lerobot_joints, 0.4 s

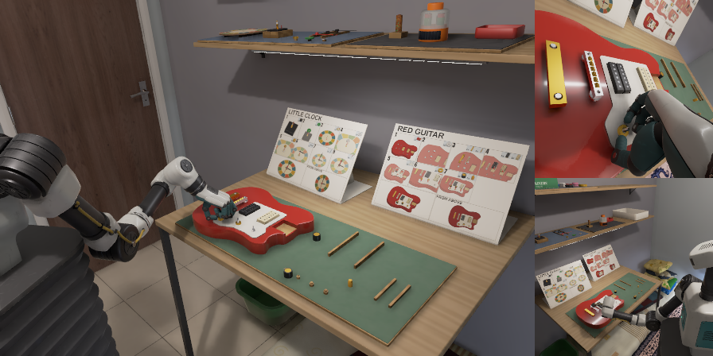R joints 30 -3 75 -37 -89 68, 553 -286 834, -1 1 -100, 33 -95 -1, 10, tips 18 29 106, 18 65 107, 6 43 74, -9 40 65, -22 40 57. Torso joints 348. Base. Camera -516 -793 1504, 87 27 -41, 27 -96 -8
{"j1.pos": 29.7, "j2.pos": -3.2, "j3.pos": 74.7, "j4.pos": -36.6, "j5.pos": -89.5, "j6.pos": 68.4, "grip.pos": 11, "thumb_x.pos": 17.6, "thumb_y.pos": 28.7, "thumb_z.pos": 106.1, "index_x.pos": 18.0, "index_y.pos": 65.2, "index_z.pos": 107.5, "middle_x.pos": 5.8, "middle_y.pos": 43.1, "middle_z.pos": 73.9, "ring_x.pos": -9.4, "ring_y.pos": 40.3, "ring_z.pos": 64.9, "little_x.pos": -21.8, "little_y.pos": 39.6, "little_z.pos": 57.2, "t1.pos": 348.3, "forward.pos": 0.0, "left.pos": 0.0, "turn_left.pos": 0.0}

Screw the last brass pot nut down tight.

{"j1.pos": 20.3, "j2.pos": 6.8, "j3.pos": 92.8, "j4.pos": -3.9, "j5.pos": -75.3, "j6.pos": 18.1, "grip.pos": 11, "thumb_x.pos": 17.5, "thumb_y.pos": 28.8, "thumb_z.pos": 106.1, "index_x.pos": 17.9, "index_y.pos": 65.1, "index_z.pos": 107.4, "middle_x.pos": 6.2, "middle_y.pos": 43.5, "middle_z.pos": 73.4, "ring_x.pos": -9.5, "ring_y.pos": 40.4, "ring_z.pos": 65.0, "little_x.pos": -21.3, "little_y.pos": 39.1, "little_z.pos": 59.2, "t1.pos": 348.4, "forward.pos": -0.1, "left.pos": 0.0, "turn_left.pos": 0.0}
